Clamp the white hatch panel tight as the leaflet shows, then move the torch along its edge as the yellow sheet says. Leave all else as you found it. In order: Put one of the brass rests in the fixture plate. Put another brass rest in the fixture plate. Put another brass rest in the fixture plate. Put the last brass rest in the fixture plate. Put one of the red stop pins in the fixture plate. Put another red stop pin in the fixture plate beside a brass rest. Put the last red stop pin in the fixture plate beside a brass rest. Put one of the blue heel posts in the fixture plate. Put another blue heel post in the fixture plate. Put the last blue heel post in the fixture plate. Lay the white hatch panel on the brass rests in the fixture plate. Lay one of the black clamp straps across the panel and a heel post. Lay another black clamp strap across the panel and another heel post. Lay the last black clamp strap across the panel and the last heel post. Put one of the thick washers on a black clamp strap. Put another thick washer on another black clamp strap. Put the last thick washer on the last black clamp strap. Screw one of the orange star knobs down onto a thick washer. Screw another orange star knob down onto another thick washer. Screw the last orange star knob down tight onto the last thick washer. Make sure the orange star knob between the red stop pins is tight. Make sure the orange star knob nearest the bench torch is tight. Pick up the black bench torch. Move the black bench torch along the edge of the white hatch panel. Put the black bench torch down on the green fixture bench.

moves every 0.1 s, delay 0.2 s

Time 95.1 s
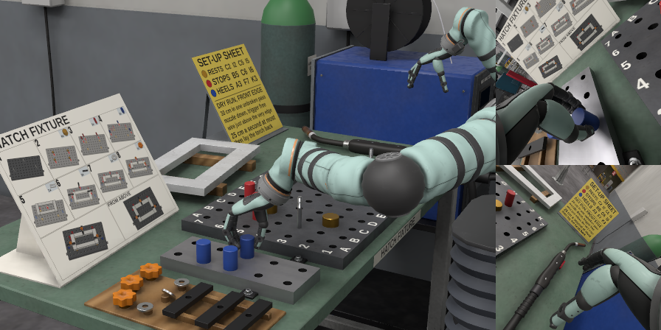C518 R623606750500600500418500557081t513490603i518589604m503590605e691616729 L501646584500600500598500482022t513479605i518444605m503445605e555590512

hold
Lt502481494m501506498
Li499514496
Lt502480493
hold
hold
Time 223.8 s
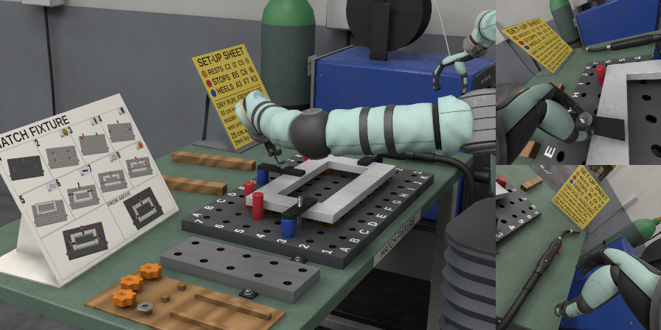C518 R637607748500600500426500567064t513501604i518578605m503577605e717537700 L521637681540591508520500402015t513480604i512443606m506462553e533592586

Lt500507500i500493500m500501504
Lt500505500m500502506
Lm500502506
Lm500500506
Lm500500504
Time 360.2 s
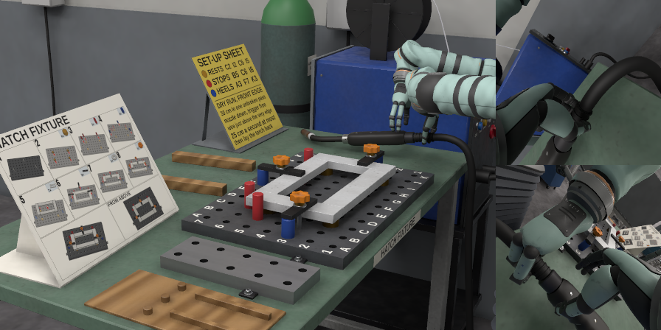C518 R608635757503600498450500413063t513502604i518577605m503577605e684599754 L624643748490599506449500414010t512472604i519451605m502447605e606588654

R501532498
R501525498
R502517498
R501508498
R501501498
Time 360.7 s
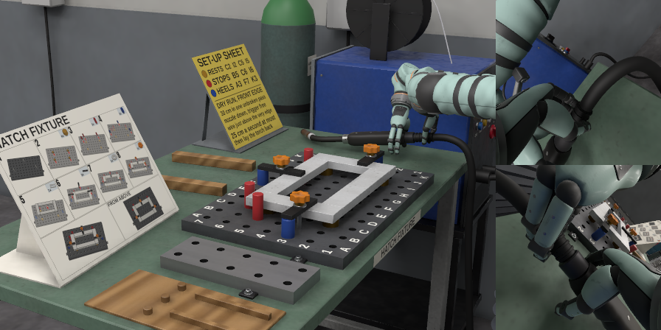C518 R608651757504600498450500413063t513502604i518577605m503577605e683607751 L624643748490599506449500414010t512472604i519451605m502447605e606588654

Lt504466481m502520490
hold
hold
Lm499518491
hold
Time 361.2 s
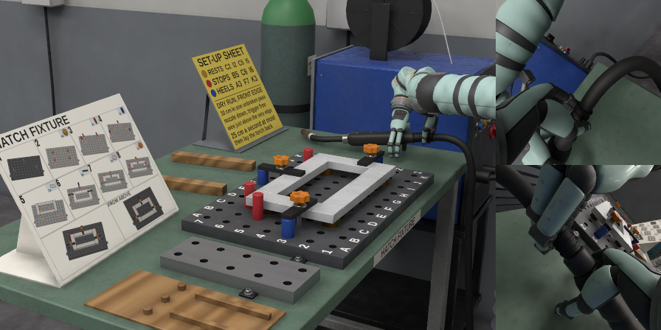C518 R608654757504600498450500413063t513502604i518577605m503577605e683608750 L624643748490599506450500414010t512472604i519450605m506448605e606588654

R502497498
Lm501519489
hold
hold
Rt500504500i500491500m500492500
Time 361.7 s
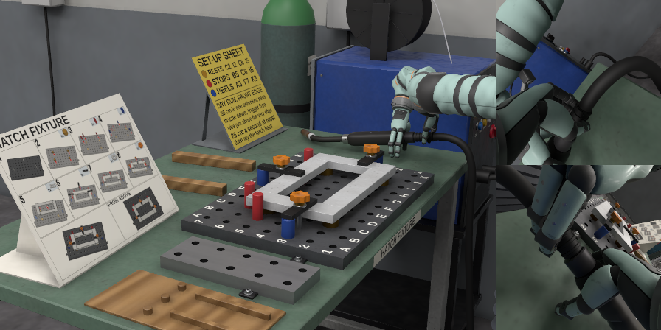C518 R609653757504600498450500413063t513502604i518577605m503577605e683608751 L624643748490599506450500414010t511471604i518451605m503448605e606588654

Ri500482500m500486501
Rt500503500i501484501m500486501
Ri501480497m501481495
Ri500481495m501481493
Ri499481494m501482492
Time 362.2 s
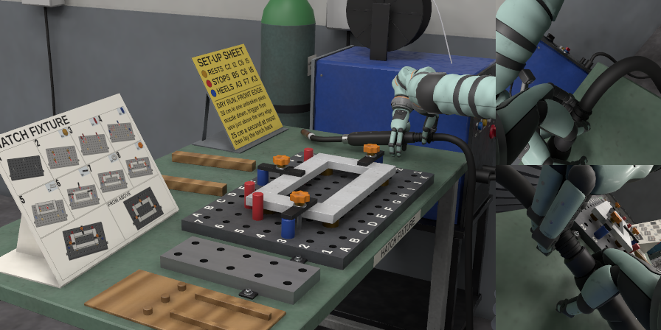C518 R609653757504600498450500413045t513505604i519561606m503564606e683608751 L624643748490599506450500414010t511471604i519451605m504448605e606588654

Ri498482491m500484490
Ri498484490m500485489
Ri498487490m501486488
Ri498486487m501488487
Ri498487487m500490486
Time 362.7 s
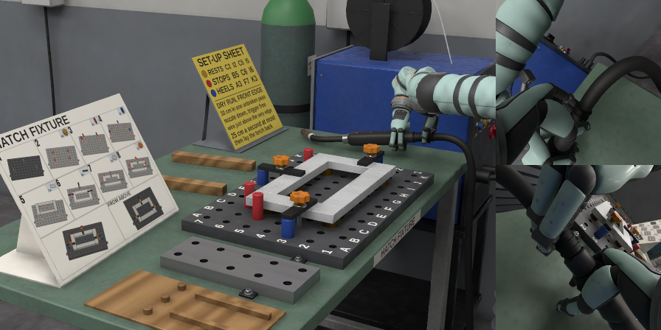C518 R609653757504600498450500413020t513505604i517536596m504540593e683608751 L624643748490599506450500414009t511471603i519451605m504448605e606588654

Ri498488486m500491485
Rt502516500i499489485m500493485
Rt502521501i500491486m500493485
Ri500493487m500493485
hold
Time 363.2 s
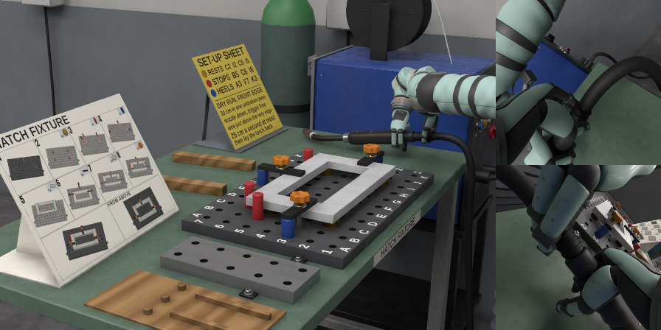C518 R609654757504600498450501413006t514507604i516525584m504527579e683608750 L624643748490599506450500414009t511471603i519451605m504447605e606588655

Ri499491486m500493485
Rt501511500
hold
hold
Lt506468482
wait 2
L501499498t503481492i499510496m500511495
Lt500498500i500501500m500501500
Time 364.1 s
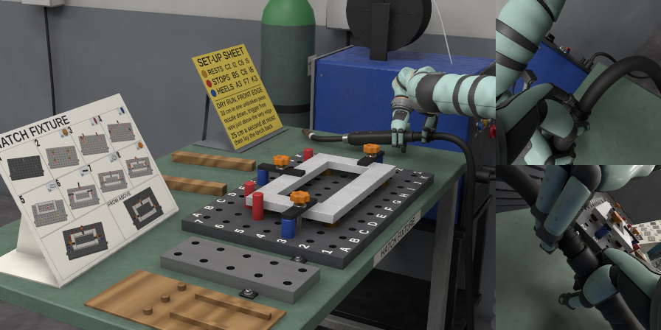C518 R609654757504600497451500413000t515515606i516527581m504527579e683608750 L624643748490599506450500414008t511471603i518452605m504448605e606588654

L501498497t500501500i500499500m500499500
Lt500501500i500499500m500498500
Lt500500499i500498499m500498499
Lt500501500i500498500m500498500
Lt500508500i500491500m500492500
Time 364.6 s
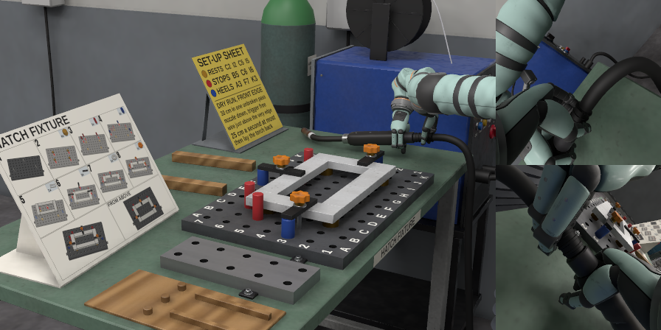C518 R609654757504600497451500413000t515515606i516527581m504527579e683608750 L624643748490599505450500414013t511474604i519450605m504447605e606588655

Lt501515500i500484500m501487500
Lt502520500i501481500m501483500
Lt502519500i501481500m501481500
Lt501516500i501484500m501484500
Lm500491500
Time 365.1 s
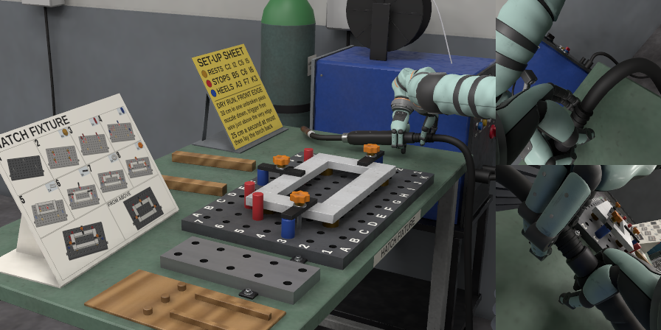C518 R609654757504600498451500413000t515515606i516528581m504527578e683609750 L624643748490599505450500414039t512487604i519435605m505434605e606588655

Lt500505500i500495500m500497500
hold
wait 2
L501495497
L502489497
L503479496
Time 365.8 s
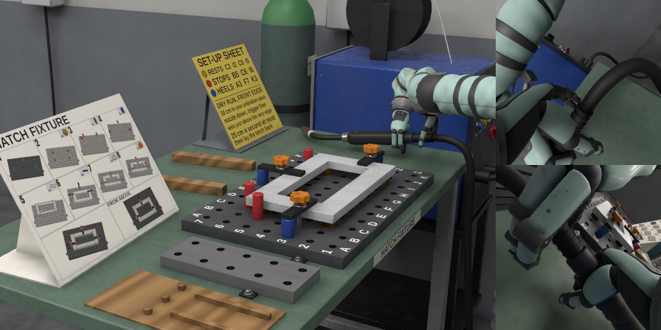C518 R609654757504600498450500413000t515515606i516528581m504527578e683609750 L624643748490599505450500414070t513502604i520419605m505420605e606588655

L503467494e494480499
L501461492e492476497
L496462490501501502500
L492467488504504507500
L489475486507508514500
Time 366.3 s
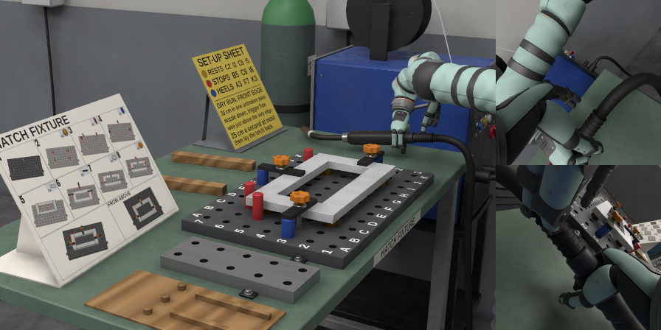C518 R609654757504600498450500413000t515515606i516528581m504527578e683609751 L625633747490599506450500414070t513502604i520419605m505420605e603580653

L486480484509511518500
L482482482510512520500
L478482480510512521500
L478483480510512520500
R501492497 L478484480510511520500e482490477
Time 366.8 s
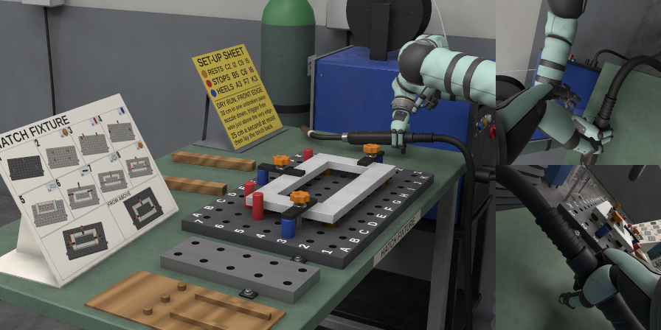C518 R609654757504600498450500413000t515515606i516528581m504527578e683609751 L617618741466591523437496422070t513502604i520419605m505420605e592569645

R501489498 L478486481510511520500
R501484498 L479488482510511520500
R500477498 L479489483510511521500
R500465497 L478490484509511521500
R500458497 L479491484510512520500
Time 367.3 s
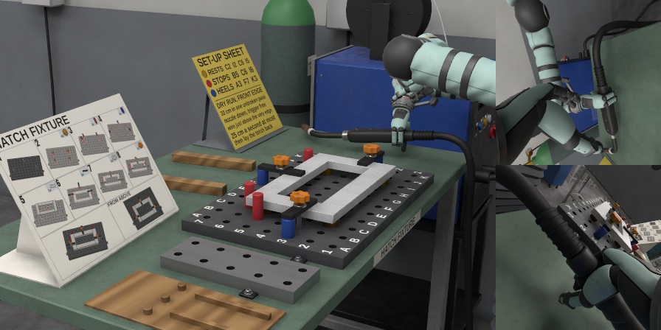C518 R609653757504600498450500413000t515515606i516528582m504527578e683608751 L604610733444569546426485434070t513502604i520419605m505420605e582565630

R500456494 L479493485510512520500
R498455489 L479495486510511521500
R496456484499500500500 L479497487511511521500
R495459479497500501500 L479498487511512521500
R493463472495501504500 L479498488510512520500
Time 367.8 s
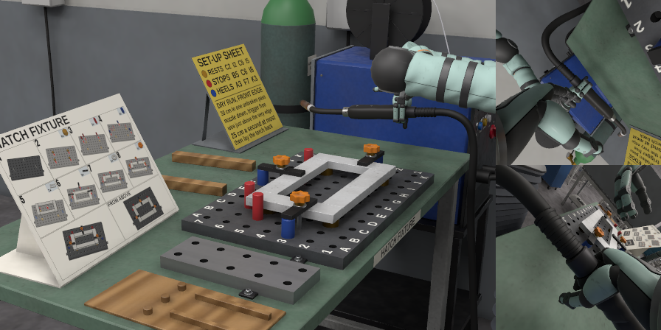C518 R608633755503600498450500413000t515515606i516528582m504527578e684599754 L591605726437530572423463448070t513502604i520419605m505420605e574569616

R491467467491502507500 L479499489511511520500
R491471463489502509500 L479499489511511521500
R490475459489502509500 L478499489511512521500
R489477456490502509500 L478499489511512520500
R488479456490502509500 L478499489511511521500
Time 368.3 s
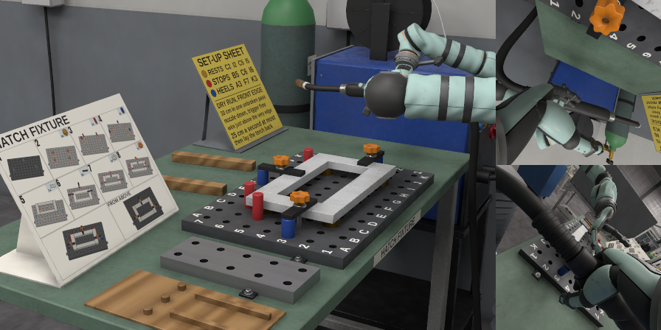C518 R603617740493599487450485415000t514515606i516528581m504527578e685597755 L579603721451491587431444455070t513502604i520419605m505420605e570578603

R488479456490502508500 L478498489511511521500
R489479456490502508500 L478499490511512521500
R490480458490501508500 L477499490511512521500
R490482462491501508500 L478499491511512520500
R492484467493502507500 L479498491511511520500
